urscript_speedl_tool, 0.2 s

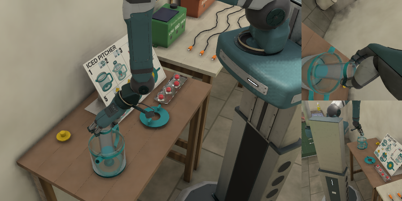R -158 773 745, -24 91 35, -81 1 -59, 44, tips 15 16 124, 21 75 125, 3 76 125. Base. Camera 974, 0 65 76, 100 0 0

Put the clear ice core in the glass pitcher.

speedl(in_tool([0.043, 0.003, 0.087, 0.01, 0.02, 0.01]), a=5)
rq_move(178)
set_thumb([0.000, 0.000, 0.000])
set_index([0.000, 0.000, 0.000])
set_middle([0.000, 0.000, 0.000])
set_base([0.000, 0.000, 0.00])
